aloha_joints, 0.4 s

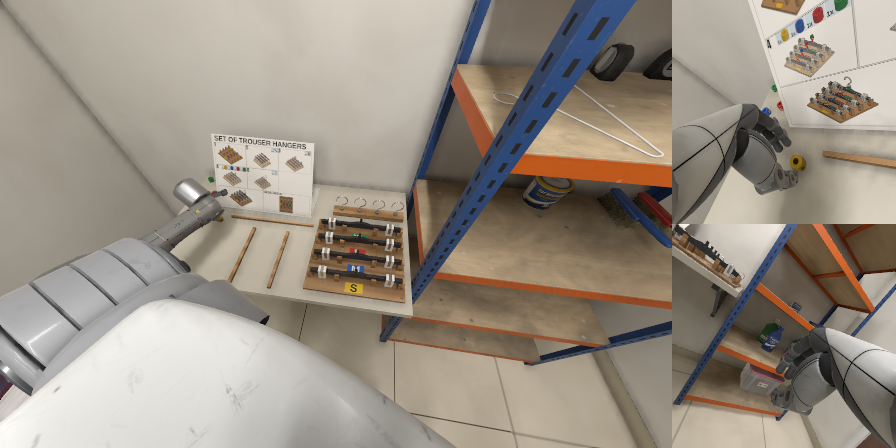R joints -2 59 -116 91 -83 -95 149, 97 -327 812, 49 5 -87, 87 7 50, 26, tips 15 30 134, 25 71 135, 6 72 136, -11 72 131. L joints -16 53 6 84 21 -56 66, 368 792 898, 0 0 -100, -42 -91 0, 37, tips 14 -24 134, 26 -77 135, 7 -78 136, -11 -43 71. Torso joints 901. Base. Head 33 51. Camera 115 43 1594, 53 34 -78, 55 -84 0
[-0.275, 0.927, 0.102, 1.458, 0.374, -0.977, 1.147, 0.36, 0.014, -0.024, 0.134, 0.026, -0.077, 0.135, 0.007, -0.078, 0.136, -0.011, -0.043, 0.071, -0.029, 1.024, -2.027, 1.591, -1.455, -1.657, 2.592, 0.25, 0.015, 0.030, 0.134, 0.025, 0.071, 0.135, 0.006, 0.072, 0.136, -0.011, 0.072, 0.131, 0.901, 0.000, 0.000, 0.000, 0.577, 0.888]

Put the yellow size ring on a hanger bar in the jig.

[-0.275, 0.924, 0.100, 1.463, 0.366, -0.982, 1.151, 0.36, 0.014, -0.024, 0.134, 0.026, -0.078, 0.135, 0.007, -0.078, 0.136, -0.011, -0.043, 0.071, -0.028, 1.027, -2.026, 1.590, -1.455, -1.655, 2.596, 0.25, 0.015, 0.030, 0.134, 0.025, 0.071, 0.135, 0.006, 0.072, 0.136, -0.011, 0.072, 0.131, 0.901, 0.000, 0.000, 0.000, 0.577, 0.888]
